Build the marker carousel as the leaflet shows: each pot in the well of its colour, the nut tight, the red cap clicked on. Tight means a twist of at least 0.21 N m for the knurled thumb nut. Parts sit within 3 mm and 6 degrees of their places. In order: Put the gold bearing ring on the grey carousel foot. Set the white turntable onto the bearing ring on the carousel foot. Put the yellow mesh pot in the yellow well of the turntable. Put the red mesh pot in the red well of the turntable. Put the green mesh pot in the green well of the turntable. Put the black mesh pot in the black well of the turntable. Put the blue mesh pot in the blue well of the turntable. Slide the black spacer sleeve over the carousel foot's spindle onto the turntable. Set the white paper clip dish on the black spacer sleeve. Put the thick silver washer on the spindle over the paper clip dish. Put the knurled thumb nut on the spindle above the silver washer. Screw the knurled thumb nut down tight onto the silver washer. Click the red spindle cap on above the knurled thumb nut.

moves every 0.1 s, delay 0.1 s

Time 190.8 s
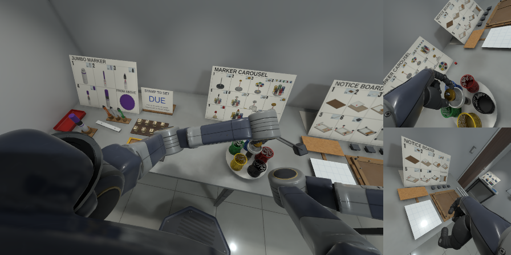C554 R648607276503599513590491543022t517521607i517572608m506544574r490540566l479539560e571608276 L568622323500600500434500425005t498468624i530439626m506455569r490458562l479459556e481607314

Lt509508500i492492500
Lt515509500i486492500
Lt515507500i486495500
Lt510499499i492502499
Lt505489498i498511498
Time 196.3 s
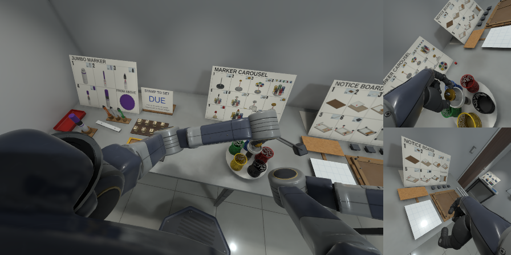C554 R648607276503599513590491543022t517521607i517572608m506544574r490540566l479539560e571608276 L568622323500600500434500425007t501469624i529439625m506455569r490458562l479459556e481607314

Lt496500500i503499500
L499500500t496501500i503498500
Lt500503500i500496500
Lt507507500i493493500
Lt514508500i487492500
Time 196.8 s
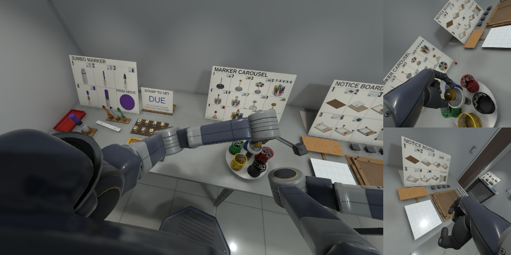C554 R648607276503599513590492543022t517521607i517572608m506544574r490540566l479539560e571608276 L568622323500600500434500425009t497470625i531436625m506455569r490458562l479459556e481607314

Lt516507500i486494500
Lt511501499i490500499
Lt506492498i496509498
Lt502484497i500516497
Lt502482496i502517496
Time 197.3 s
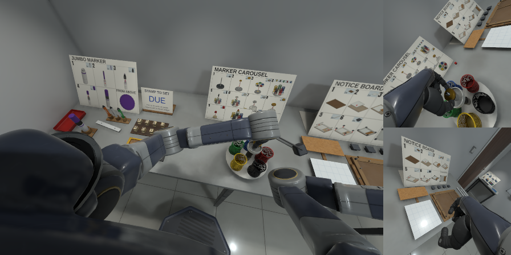C554 R648607276503599513590492543022t517521607i517572608m506544574r490540566l479539560e571608276 L568622323500600500434500425016t514475624i515432624m506455569r490458562l479459556e481607314

Lt498483496i503517496
Lt498482495i504517495
Lt497482496
Lt498481496i504518495
Lt498480496i504518495
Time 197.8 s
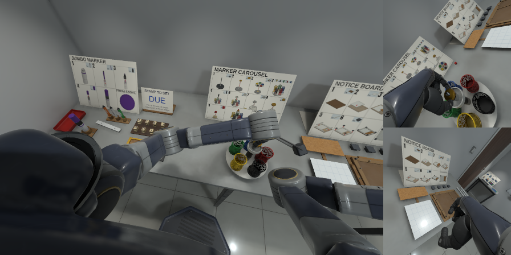C554 R648607276503599513590491543022t517521607i517572608m506544574r490540566l479539560e571608276 L568622323500600500434500425014t510473624i518434625m506455569r490458562l479459556e481607314

Lt499479496i503519495
Lt501478496i501519494
Lt503479497i498519494
Lt505480497
Lt497498500i503501500
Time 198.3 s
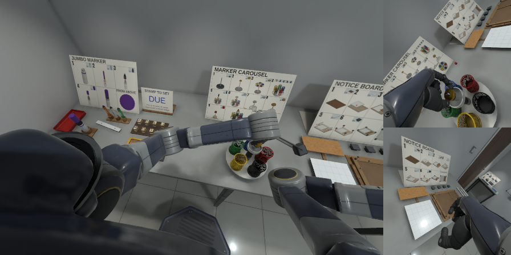C554 R648607276503599513590491543022t517521607i517572608m506544574r490540566l479539560e571608276 L568622323500600500434500425006t500468624i528439625m506455569r490458562l479459556e481607314

Lt496501500i505499500
Lt498503500i503497500
Lt504506500i497494500
Lt511508500i489492500
Lt515508500i485493500
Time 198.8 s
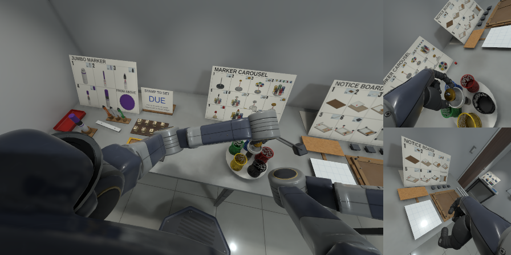C554 R648607276503599513590492543022t517521607i517572608m506544574r490540566l479539560e571608276 L568622323500600500434500425012t499471625i529435625m506455569r490458562l479459556e481607314

Lt513504500i488497500
Lt508495499i494505499
Lt504486497i499514497
Lt502481496i501518496
Lt498483496i502517496
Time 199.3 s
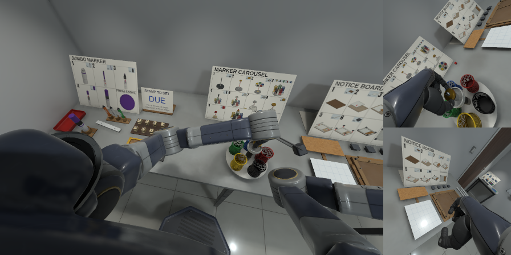C554 R648607276503599513590491543022t517521607i517572608m506544574r490540566l479539560e571608276 L568622323500600500434500425015t514474624i515433625m506455569r490458562l479459556e481607314

Lt498483496i503517495
Lt498482496i505517495
Lt498481495i505518494
Lt498480495i504518494
Lt499479496i502518494
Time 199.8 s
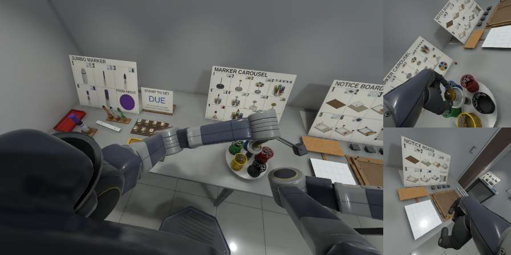C554 R648607276503599513590491543022t517521607i517572608m506544574r490540566l479539560e571608276 L568622323500600500434500425013t510473624i519434625m506455569r490458562l479459556e481607314

Lt500479497i501519495
Lt502479497i500519495
Lt504479497
Lt497497500i503502500
Lt496500500i504499500
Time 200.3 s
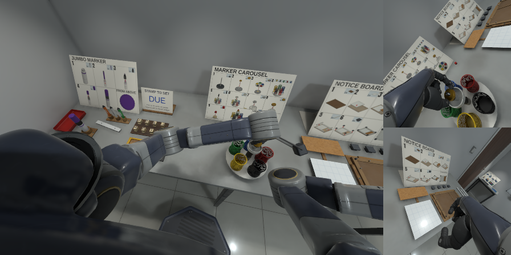C554 R648607276503599513590491543022t517521607i517572608m506544574r490540566l479539560e571608276 L568622323500600500434500425005t500468625i529439626m506455569r490458562l479459556e481607314

Lt497502500
Lt501505499i499496499
Lt508508500i492492500
Lt515509500i487492500
Lt515506500i486494500
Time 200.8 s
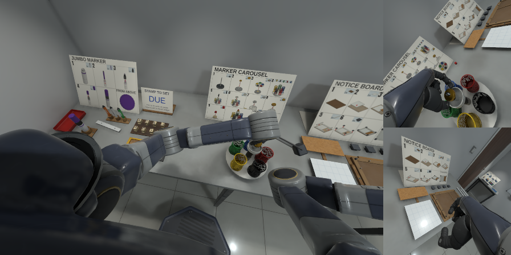C554 R648607276503599513590492543022t517521607i517572608m506544574r490540566l479539560e571608276 L568622323500600500434500425014t502473625i526433625m506455569r490458562l479459556e481607314

Lt510499499i491502499
Lt505489498i497511498
Lt502483496i501517496
Lt498482496i502518496
Li503517495
Lt498483496i504517495
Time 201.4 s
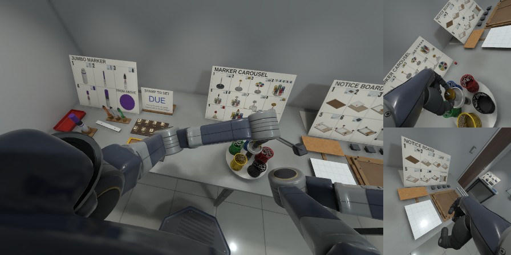C554 R648607276503599513590491543022t517521607i517572608m506544574r490540566l479539560e571608276 L568622323500600500434500425014t513474624i515433625m506455569r490458562l479459556e481607314

Lt498482496
Lt498481496i504518495
Lt499480496i504518495
Lt499479496i503519494
Lt502479496i501519494
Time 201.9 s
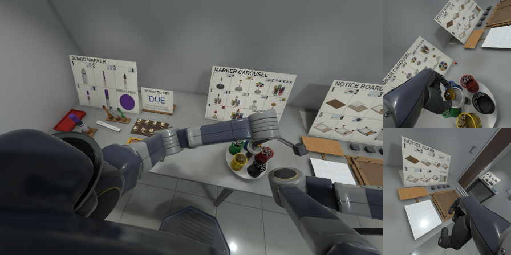C554 R648607276503599514590491543022t517521607i517572608m506544574r490540566l479539560e571608276 L568622323500600500434500425012t507472624i522435626m506455569r490458562l479459556e481607314

Lt503479497i498519494
Lt497496500i503503500
L499500499t496499500i503500500
Lt496501500i504498500
Lt499503500i501497500
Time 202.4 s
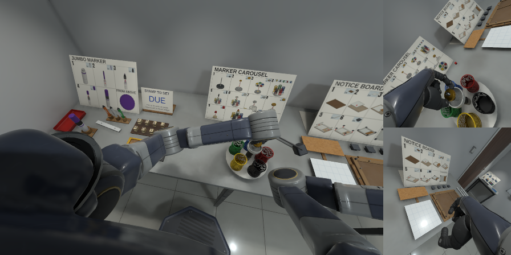C554 R648607276503599513590492543022t517521607i517572608m506544574r490540566l479539560e571608276 L568622323500600500434500425005t498468624i530439625m506455569r490458562l479459556e481607314

Lt506507500i495493500
Lt513509500i488492500
Lt516508500i485493500
Lt512502499i489499499
Lt507493498i495507498
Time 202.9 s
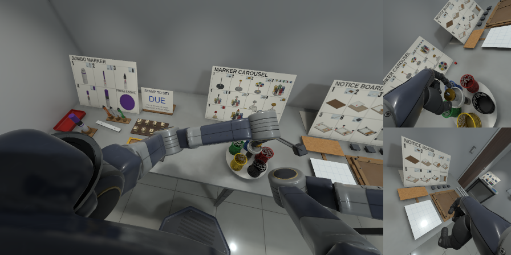C554 R648607276503599513590492543022t517521607i517572608m506544574r490540566l479539560e571608276 L568623323500600500434500425019t508476625i521430626m506455569r490458562l479459556e481607314

Lt503485497i500515497
Lt502482496i502518496
Lt498483496
Li503517495
Lt498482496i504517495
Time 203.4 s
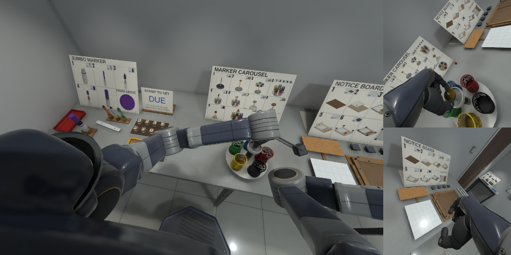C554 R648607276503599513590491543022t517521607i517572608m506544574r490540566l479539560e571608276 L568623323500600500434500425014t514473624i516434625m506455569r490458562l479459556e481607314

Lt497481496i504518495
Lt498480496i504518494
Lt499479496i503519494
Lt501479496
Lt503479497i499519495
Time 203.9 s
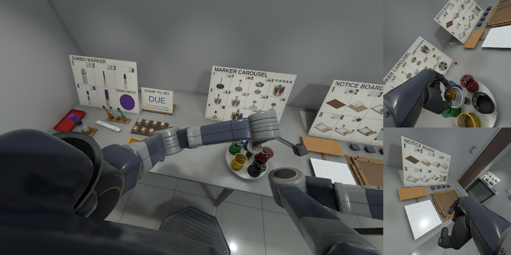C554 R648607276503599514590491543022t517521607i517572608m506544574r490540566l479539560e571608276 L568622323500600500434500425011t505471624i524436625m506455569r490458562l479459556e481607314

hold
Lt497498500i504502500
Lt496501500i505499500
Lt497502500i504497500
Lt502505500i498494500
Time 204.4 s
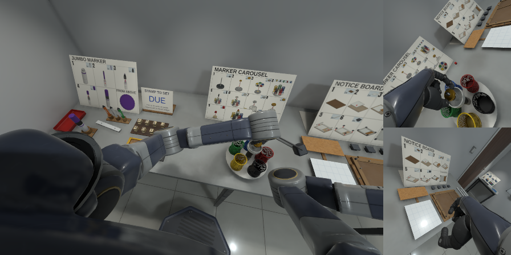C554 R648607276503599513590491543022t517521607i517572608m506544574r490540566l479539560e571608276 L568622323500600500434500425006t498468624i531439625m506455569r490458562l479459556e481607314

Lt509507500i490492500
Lt515508500i485493500
Lt514504499i487497499
Lt509497499i493504499
Lt504488498i498512498
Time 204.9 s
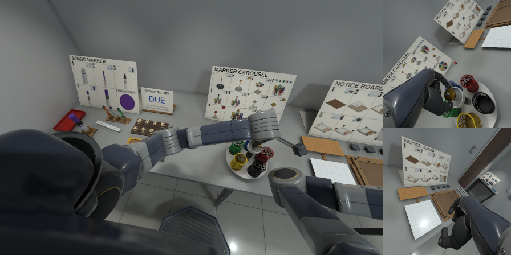C554 R648607276503599513590492543022t517521607i517572608m506544574r490540566l479539560e571608276 L568623323500600500434500425019t511476624i518430625m506455569r490458562l479459556e481607314

Lt502483496i501517496
Lt498483496i502517495
Lt498483496i503517495
Lt498483496i504517495
Lt498482496i504517495
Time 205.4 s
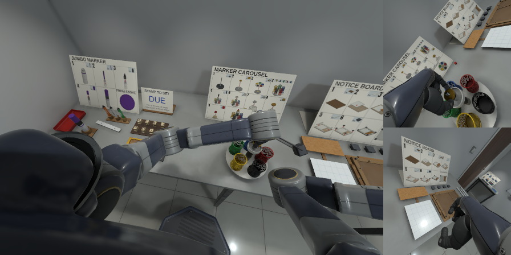C554 R648607276503599513590492543022t517521607i517572608m506544574r490540566l479539560e571608276 L568623322500600500434500425014t512473624i516434625m506455569r490458562l479459556e481607314

Lt499481496i504518495
Lt499480496i503518494
Lt500479496i502519494
Lt502479497
Lt504479497i498518495
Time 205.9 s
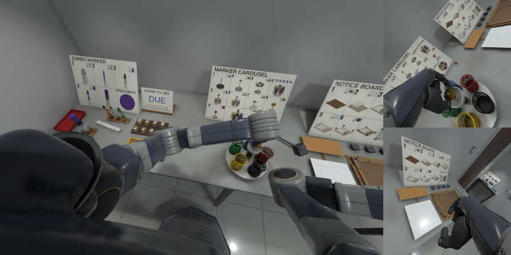C554 R648607276503599514590491543022t517521607i517572608m506544574r490540566l479539560e571608276 L568622323500600500434500425010t504471624i525436625m506455569r490458562l479459556e481607314

Lt497497500i503503500
Lt496500500i505500500
Lt496501500i504498500
Lt500504500i500496500
Lt507507500i493493500
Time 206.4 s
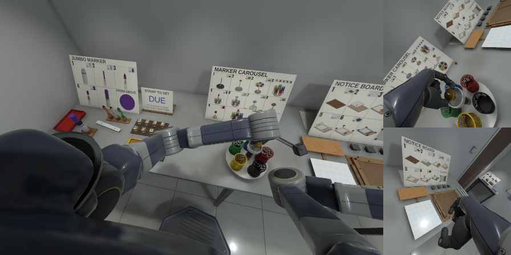C554 R648607276503599513590492543022t517521607i517572608m506544574r490540566l479539560e571608276 L568623323500600500434500425006t497468624i532439625m506455569r490458562l479459556e481607314

Lt514509500i487492500
Lt515507500i485494500
Lt511501499i490500499
Lt506491498i496509498
Lt503483497i501516497
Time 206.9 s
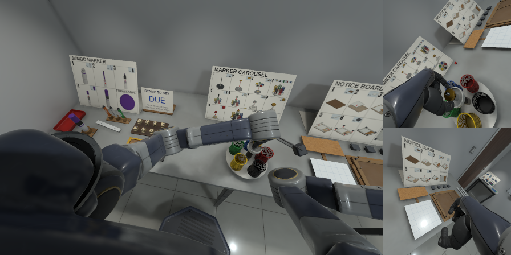C554 R648607276503599513590492543022t517521607i517572608m506544574r490540566l479539560e571608276 L568623323500600500434500425020t511477625i517430625m506455569r490458562l479459556e481607314

Lt502482496i502517496
Lt498483496i503517496
Li503517495
Lt498482496i504517495
Lt498481496i504518495
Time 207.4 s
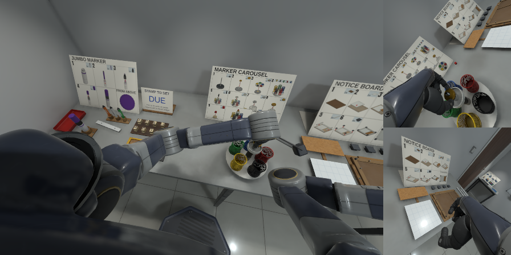C554 R648607276503599513590491543022t517521607i517572608m506544574r490540566l479539560e571608276 L568622323500600500434500425014t512473624i517434625m506455569r490458562l479459556e481607314

Lt498480496i504518495
Lt499479496i502519494
Lt501479496i500519494
Lt503479496
Lt505480497i497518494
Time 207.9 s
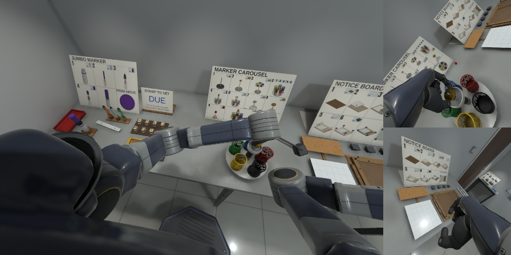C554 R648607276503599513590491543022t517521607i517572608m506544574r490540566l479539560e571608276 L568622323500600500434500425009t503471624i525437625m506455569r490458562l479459556e481607314

Lt496498500i504501500
Lt495501500i505499500
Lt498503500i503496500
Lt505506500i497493500
Lt512508500i489492500
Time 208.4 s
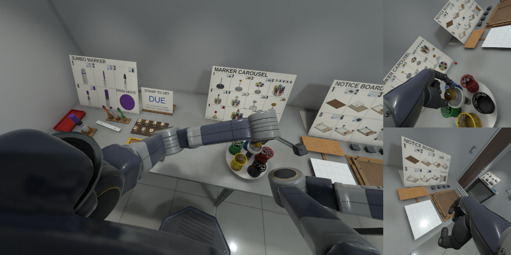C554 R648607276503599513590492543022t517521607i517572608m506544574r490540566l479539560e571608276 L568623323500600500434500425007t496469624i532438625m506455569r490458562l479459556e481607314

Lt516508500i485493500
Lt513504500i488498500
Lt508496499i494505499
Lt503486497i499514497
Lt502482496i501518496
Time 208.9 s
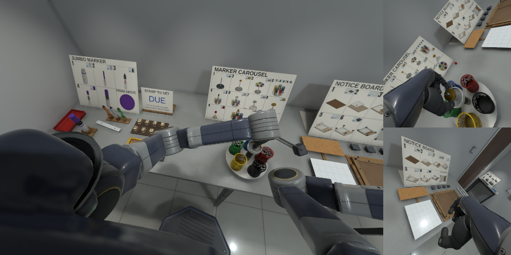C554 R648607276503599513590491543022t517521607i517572608m506544574r490540566l479539560e571608276 L568623323500600500434500425018t514476624i516431625m506455569r490458562l479459556e481607314

Lt498483496i502517496
Lt498483496i503517495
Lt497482496i504517495
Li505518495
L498500500t498480496
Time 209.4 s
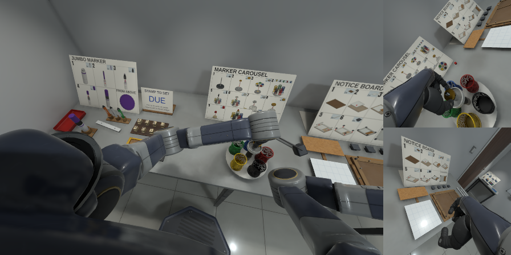C554 R648607276503599514590492543022t517521607i517572608m506544574r490540566l479539560e571608276 L568623323500600500434500425014t512473624i517434625m506455569r490458562l479459556e481607314

Lt499479496i503519494
Lt500479496i501519494
Lt502479496i500519494
Lt504479497
Lt496497500i503503500
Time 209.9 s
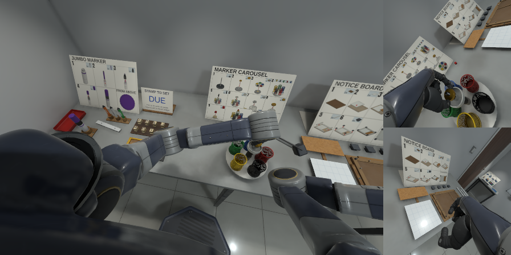C554 R648607276503599514590491543022t517521607i517572608m506544574r490540566l479539560e571608276 L568623323500600500434500425008t502469624i527438625m506455569r490458562l479459556e481607314

Lt495500500i505500500
Lt496502500i504499500
Lt501505500i499495500
Lt509508500i492492500
L499499499t515508500i486492500
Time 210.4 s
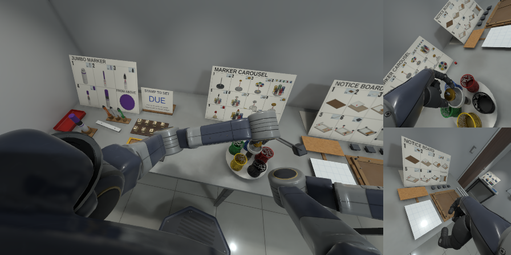C554 R648607276503599513590492543022t517521607i517572608m506544574r490540566l479539560e571608276 L568623323500600500434500425007t496469624i532438625m506455569r490458562l479459556e481607314

Lt515506500i486495500
Lt509499499i491502499
Lt505490498i497511498
Lt502483496i501517496
Lt498483496i502518496
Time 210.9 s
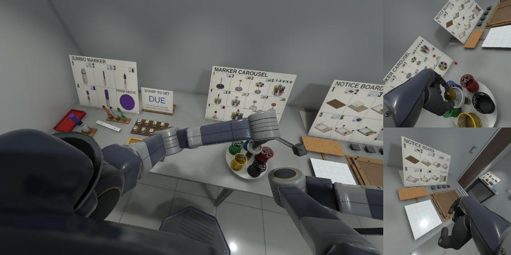C554 R648607276503599513590491543022t517521607i517572608m506544574r490540566l479539560e571608276 L568623323500600500434500425016t514474624i515432625m506455569r490458562l479459556e481607314

Lt498483496i503517495
hold
Lt498482496i504517495
Lt498481496i504518495
Lt498480496i504518495
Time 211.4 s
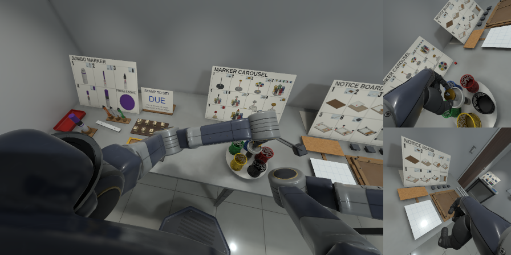C554 R648607276503599513590492543022t517521607i517572608m506544574r490540566l479539560e571608276 L568623323500600500434500425013t510473624i518434625m506455569r490458562l479459556e481607314

Lt499479496i503519494
Lt501479496
Lt503479497i499519495
Lt497496500i504504500
Lt496499500i505501500
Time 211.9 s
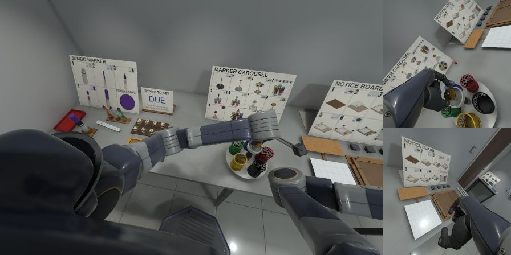C554 R648607276503599514590491543022t517521607i517572608m506544574r490540566l479539560e571608276 L568623323500600500434500425006t500468625i528439626m506455569r490458562l479459556e481607314

Lt496501500i505499499
Lt499503500i501497499
Lt505506500i495493500
Lt513508500i488491500
Lt516508500i485493500
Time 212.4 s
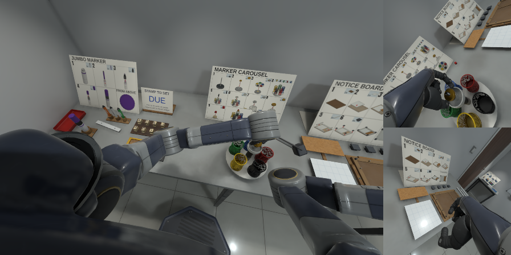C554 R648607276503599513590492543022t517521607i517572608m506544574r490540566l479539560e571608276 L568623323500600500434500425010t498470625i531436625m506455569r490458562l479459556e481607314

Lt512503499i489499499
Lt507493498i495507499
Lt503485497i500515497
Lt502482496i502518496
Lt498483496
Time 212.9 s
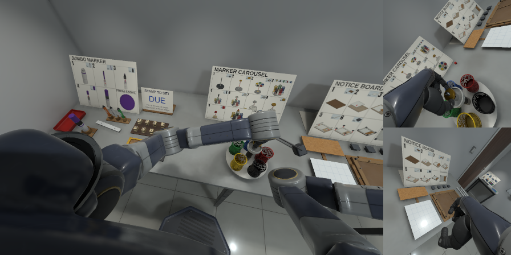C554 R648607276503599513590491543022t517521607i517572608m506544574r490540566l479539560e571608276 L568623323500600500434500425014t514473624i516433625m506455569r490458562l479459556e481607314

Li503517495
Lt497483496
Lt498482496i504517495
Lt498480496i504518495
Lt499479496
Lt500479497i501519495
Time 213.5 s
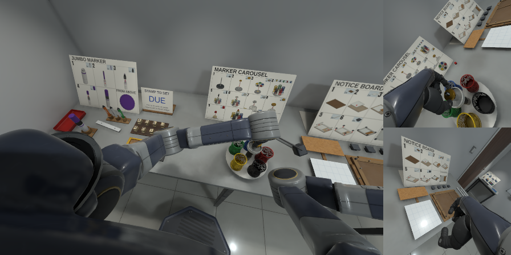C554 R648607276503599514590492543022t517521607i517572608m506544574r490540566l479539560e571608276 L568623323500600500434500425013t509473624i520434625m506455569r490458562l479459556e481607314

Lt502479497
Li498518494
Lt496498499i504502499
Lt495501500i505499500
Lt497502500i504497500
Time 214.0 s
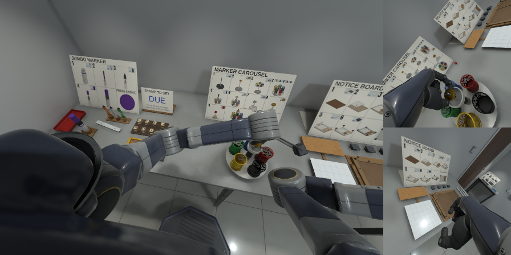C554 R648607276503599514590491543022t517521607i517572608m506544574r490540566l479539560e571608276 L568623323500600500434500425005t499468624i529439625m506455569r490458562l479459556e481607314

Lt503505500i498494500
Lt510507500i490492500
Lt515508500i485493500
Lt514505500i487497500
Lt509498499i493504499
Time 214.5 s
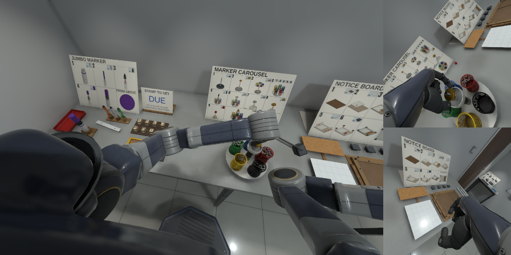C554 R648607276503599513590492543022t517521607i517572608m506544574r490540566l479539560e571608276 L568623323500600500434500425017t506475625i522431625m506455569r490458562l479459556e481607314

Lt504488497i498512497
Lt502482496i501517496
Lt498483496i502517496
Lt498483496i503517496
Lt498483496i504517495
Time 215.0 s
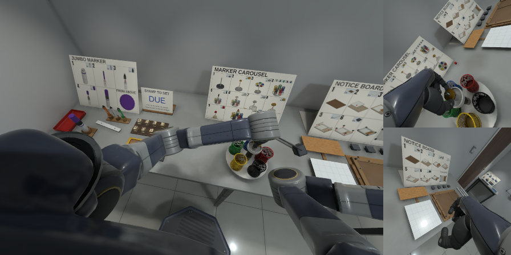C554 R648607276503599513590492543022t517521607i517572608m506544574r490540566l479539560e571608276 L568623323500600500434500425014t514473624i515433625m506455569r490458562l479459556e481607314

Lt498482496i505518495
Lt498481496
Lt499480496i504518494
Lt500479496i502519494
Lt501479496
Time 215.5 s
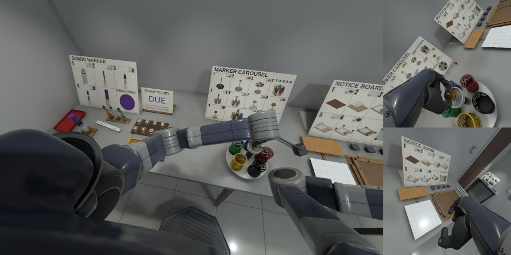C554 R648607276503599513590491543022t517521607i517572608m506544574r490540566l479539560e571608276 L568623323500600500434500425012t508472624i521435625m506455569r490458562l479459556e481607314

Lt504479497i497518495
Lt507485499i497514496
Lt503492500i500508498
Lt497499500i503500499
Lt496501500i504498500
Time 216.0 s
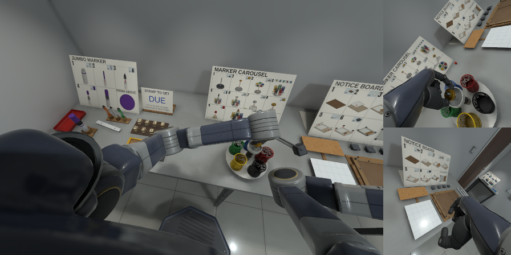C554 R648607276503599514590491543022t517521607i517572608m506544574r490540566l479539560e571608276 L568623323500600500434500425006t500468625i529439625m506455569r490458562l479459556e481607314

Lt500505499i499495500
Lt508508499i493492500
Lt514509500i486492500
Lt515507500i486494500
Lt499499500i501501500m500500501
